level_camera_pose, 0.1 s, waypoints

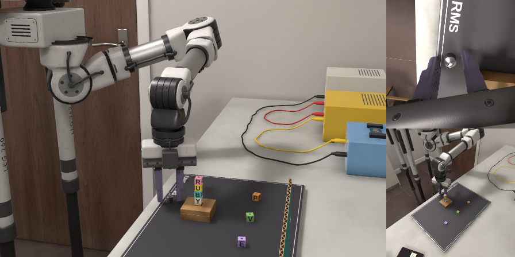R -51 454 997, 0 100 0, 99 0 11, 30. Camera 482, 0 29 96, 100 0 0
R487613499500600500599500511030

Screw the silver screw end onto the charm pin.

R487613499500600500599500511000
